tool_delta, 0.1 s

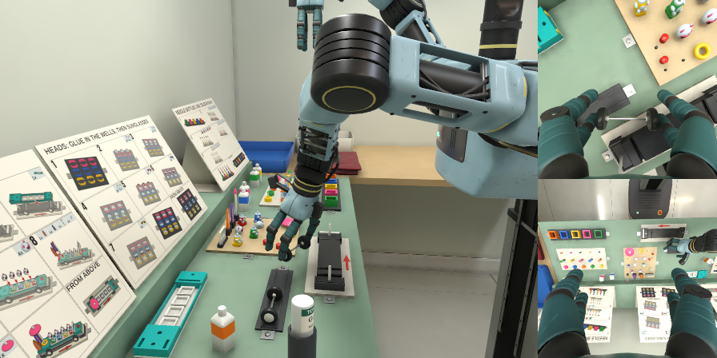R 105 -48 1047, 0 100 0, -16 0 -99, 112, tips 19 -66 131, 19 66 131, -19 66 131, -19 -66 131. L 39 375 787, -24 95 19, 61 0 79, 77, tips 19 47 131, 19 -46 131, -19 -47 131, -19 47 131. Base. Camera 450, 0 28 96, 100 1 0

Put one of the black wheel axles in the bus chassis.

R500500500 L497537500493500523501t500500500i500500500m500505500r500495501 B500500500
